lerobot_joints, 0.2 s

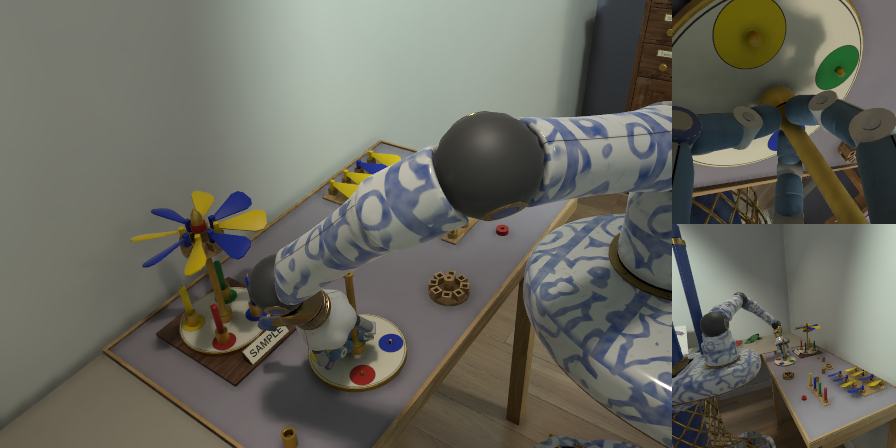R joints -78 68 -40 87 18 56 122, 400 282 37, 8 -50 -86, 11 -86 51, 9, tips 0 -11 139, 11 3 145, -11 11 147. Torso joints 562. Base. Camera -123 721 761, 62 -52 -59, -69 -71 -10
{"j1.pos": -78.2, "j2.pos": 68.2, "j3.pos": -40.1, "j4.pos": 86.8, "j5.pos": 18.4, "j6.pos": 56.5, "j7.pos": 121.9, "grip.pos": 7, "thumb_x.pos": 0.0, "thumb_y.pos": -10.7, "thumb_z.pos": 139.1, "index_x.pos": 11.4, "index_y.pos": 3.0, "index_z.pos": 144.7, "middle_x.pos": -10.5, "middle_y.pos": 11.3, "middle_z.pos": 147.4, "t1.pos": 561.7, "forward.pos": 0.0, "left.pos": 0.0, "turn_left.pos": 0.0}

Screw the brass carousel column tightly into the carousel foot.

{"j1.pos": -77.2, "j2.pos": 69.4, "j3.pos": -39.4, "j4.pos": 85.4, "j5.pos": 18.5, "j6.pos": 57.3, "j7.pos": 121.3, "grip.pos": 25, "thumb_x.pos": 0.0, "thumb_y.pos": 9.4, "thumb_z.pos": 126.0, "index_x.pos": -29.5, "index_y.pos": -16.5, "index_z.pos": 103.1, "middle_x.pos": 29.3, "middle_y.pos": -16.6, "middle_z.pos": 101.4, "t1.pos": 560.9, "forward.pos": 0.0, "left.pos": 0.0, "turn_left.pos": 0.0}
